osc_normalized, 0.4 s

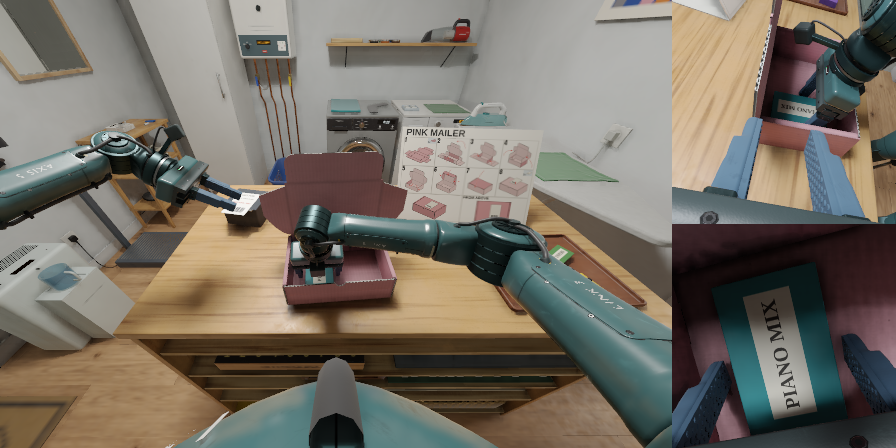R 476 43 20, 26 2 -96, 7 -100 0, 84. L 524 227 209, 4 -85 -52, -100 -5 0, 34. Base. Head 0 40. Camera 114 0 483, 77 0 -64, 0 -100 0

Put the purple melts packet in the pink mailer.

[-0.020, -0.003, 0.284, 0.000, 0.000, 0.000, -0.53, 0.000, 0.000, 0.000, 0.000, 0.000, 0.000, 0.39, 0.000, 0.000, 0.000, 0.000, 0.000]
